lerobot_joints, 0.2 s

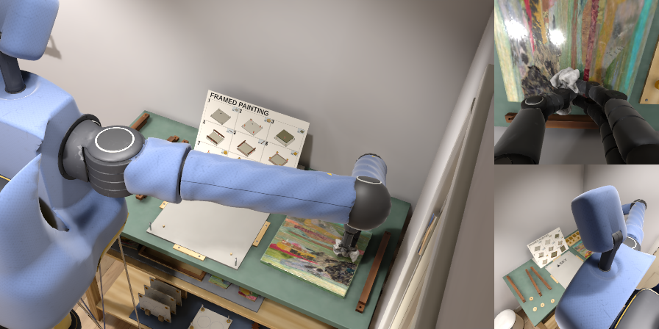R joints 89 77 -120 89 -58 0 105, 593 -740 72, 0 1 -100, 100 -4 0, 0, tips 0 -10 177, 15 3 178, -15 4 179. Torso joints 928. Base. Camera -647 -852 1571, 66 27 -70, 42 -91 5
{"j1.pos": 88.6, "j2.pos": 76.6, "j3.pos": -120.5, "j4.pos": 88.8, "j5.pos": -58.3, "j6.pos": 0.3, "j7.pos": 104.6, "grip.pos": 0, "thumb_x.pos": 0.0, "thumb_y.pos": -10.0, "thumb_z.pos": 176.9, "index_x.pos": 15.2, "index_y.pos": 3.4, "index_z.pos": 177.8, "middle_x.pos": -15.2, "middle_y.pos": 4.3, "middle_z.pos": 178.5, "t1.pos": 928.1, "forward.pos": 0.0, "left.pos": 0.0, "turn_left.pos": 0.0}

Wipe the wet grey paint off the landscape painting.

{"j1.pos": 87.8, "j2.pos": 76.9, "j3.pos": -120.3, "j4.pos": 86.5, "j5.pos": -57.7, "j6.pos": 1.2, "j7.pos": 102.3, "grip.pos": 0, "thumb_x.pos": 0.0, "thumb_y.pos": 10.8, "thumb_z.pos": 166.6, "index_x.pos": 15.2, "index_y.pos": -12.1, "index_z.pos": 170.1, "middle_x.pos": -15.2, "middle_y.pos": -12.4, "middle_z.pos": 170.5, "t1.pos": 928.1, "forward.pos": 0.0, "left.pos": 0.0, "turn_left.pos": 0.0}
